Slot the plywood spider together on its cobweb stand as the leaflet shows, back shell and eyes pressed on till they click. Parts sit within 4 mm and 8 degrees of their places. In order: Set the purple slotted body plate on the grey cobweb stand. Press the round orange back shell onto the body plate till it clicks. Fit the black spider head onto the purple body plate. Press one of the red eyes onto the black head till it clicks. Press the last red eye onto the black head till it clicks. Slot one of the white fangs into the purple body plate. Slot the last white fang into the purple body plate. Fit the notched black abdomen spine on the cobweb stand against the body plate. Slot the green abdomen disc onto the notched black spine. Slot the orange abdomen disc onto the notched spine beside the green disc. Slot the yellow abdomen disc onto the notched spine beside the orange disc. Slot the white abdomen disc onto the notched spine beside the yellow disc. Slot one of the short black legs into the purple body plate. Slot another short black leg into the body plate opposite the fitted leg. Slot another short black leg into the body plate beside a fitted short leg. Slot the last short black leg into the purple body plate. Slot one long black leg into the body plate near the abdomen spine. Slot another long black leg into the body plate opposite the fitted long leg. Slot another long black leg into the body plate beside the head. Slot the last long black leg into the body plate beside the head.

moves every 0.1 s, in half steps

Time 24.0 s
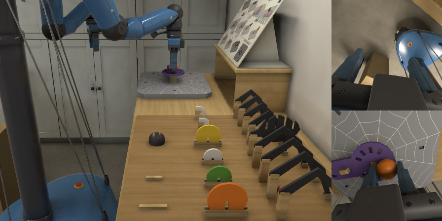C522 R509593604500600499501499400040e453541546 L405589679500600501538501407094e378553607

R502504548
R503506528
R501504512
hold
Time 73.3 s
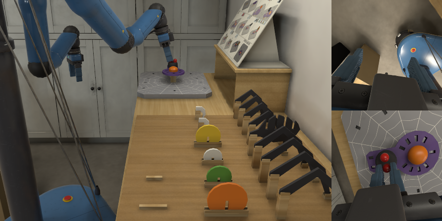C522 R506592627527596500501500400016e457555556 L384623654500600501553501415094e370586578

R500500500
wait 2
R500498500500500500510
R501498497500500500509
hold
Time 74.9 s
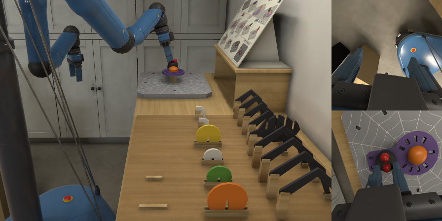C522 R506591627527596500501500400025e458555556 L384622654500600501553501415094e370586578

R499472498e499472498 L500474500e500470500
R499460498e499462498 L499462498e500460500
R499452498e501458502 L499452498e501460502
R500448500e501456502 L500448500e502460504
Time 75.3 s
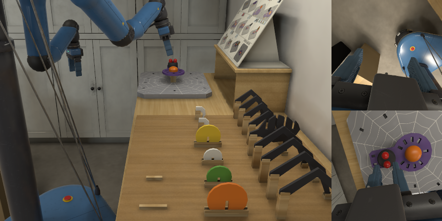C522 R506582626527596500501500400025e458548556 L384614654500600501553501415094e370578578

R500456500e501458502 L500454500e501460502
R500462500e500460500 L500460500e500460500
R500462500e500460500 L500462500e500460500
R500460500e500460500 L500460500e500460500
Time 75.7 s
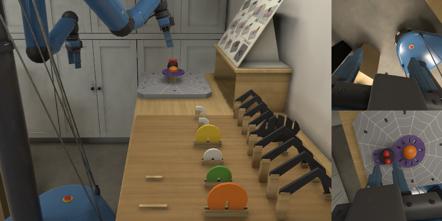C522 R506573627527596500501500400025e458538557 L384604654500600501553501415094e370569579

R499458498e500460500 L500458500e500460500
R499458498e500460500 L500458500e500460500
R500462500e500460500 L500462500e500460500
R500462500e500460500 L500462500e500460500
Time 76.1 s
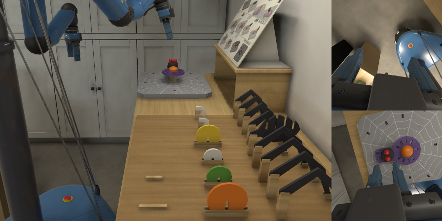C522 R506564626527596500501500400025e458529557 L384595654500600501553501415094e370560579

R500462500e499462498 L500462500e499460498
R500472500e499464498 L500470500e500460496
R500486500e499476498 L499486498e500474496
hold
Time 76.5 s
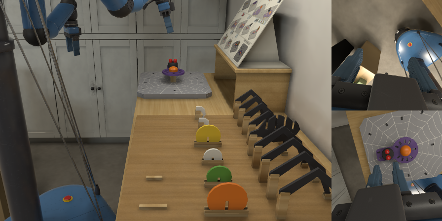C522 R506558627527596500501500400025e458522556 L384589654500600501553501415094e370552578

hold
hold
hold
hold
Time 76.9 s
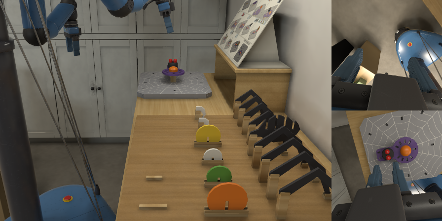C522 R506558627527596500501500400025e458522556 L384589654500600501553501415094e370553578

B503504500
B509515500
R499500503 B517528500
B524538500
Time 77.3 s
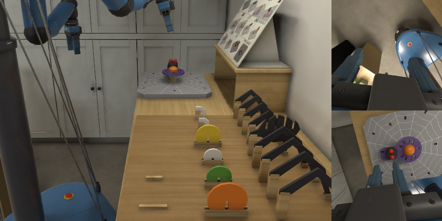C522 R506557632527596501501501400025e457522564 L384588660500600502553501415094e369553585

B527542500
B526541500
B521533500
B513520500
